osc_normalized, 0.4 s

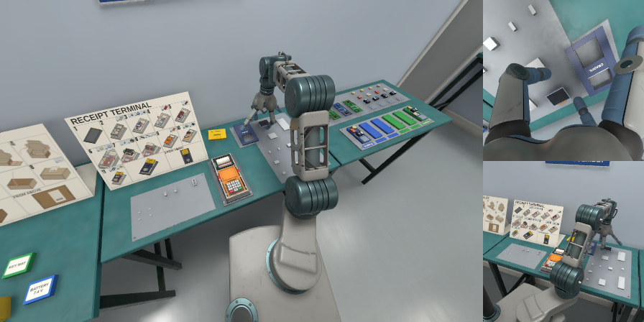R 662 16 74, -2 3 -100, 84 55 0, 66, tips 0 -43 157, 124 0 138, 0 42 157, -124 0 138. Base. Camera 13 158 637, 59 -4 -81, -6 -100 0

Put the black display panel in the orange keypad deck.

[0.276, -0.124, -0.016, 0.003, 0.013, -0.284, 0.43, 0.000, 0.037, -0.003, -0.007, 0.000, 0.002, 0.000, -0.040, -0.007, 0.006, 0.000, 0.002, 0.000, 0.000, 0.000]
